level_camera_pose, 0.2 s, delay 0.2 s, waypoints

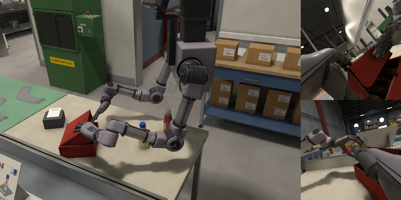R -254 834 1246, 49 58 -66, -62 -30 -73, 30, tips 55 104 74, 30 144 97, 5 154 102, -20 145 97, -44 122 86. L -352 807 1078, -52 74 42, 58 67 -47, 66, tips 15 -6 124, 24 -87 126, 5 -88 125, -14 -87 122, -36 -87 109. Base. Camera 966, 0 49 87, 100 1 0
R437708561549558434438470427030t500500500i500500500m500500500r500500500l500500500 L412702520448574542558567453066t500500500i500500500m500500500r500500500l500500500 B500500500

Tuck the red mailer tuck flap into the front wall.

R436708562549557434438470428029t500500501i500499500m500500499r500499500l500502498 L412702520448574542558567453065t500499500i500503500l500499500
